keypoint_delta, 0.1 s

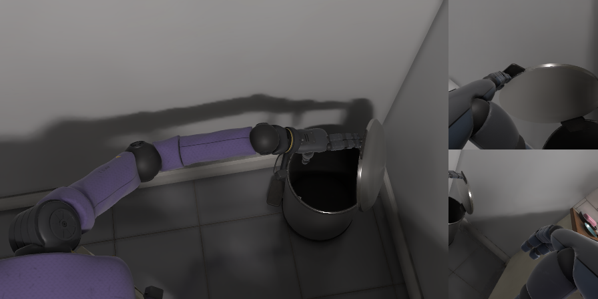R -64 962 68, 0 100 0, 99 0 15, 83, tips 17 -11 104, 26 92 107, 7 92 107. L 177 1253 515, 34 94 6, -92 35 -17, 83, tips 17 11 104, 26 -131 83, 7 -131 83. Camera 1800, -6 92 39, 100 6 0

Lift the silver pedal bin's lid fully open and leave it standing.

R500500500500500500500500500 L544488487504500502503497501t500500500i500497496m500497496
